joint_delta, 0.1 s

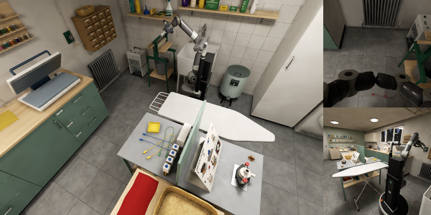R joints -36 -14 -22 64 -44 98 68, 507 0 1345, 74 0 -67, 0 -100 0, 0, tips 0 -15 157, 30 101 173, 0 8 159, -30 101 174. Torso joints 483. Base. Camera -363 1627 2134, 33 -57 -75, -89 -46 -4

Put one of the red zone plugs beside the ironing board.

R500507497485500511491500t500504498i500506496m500494496r500507496 T475 B500500500
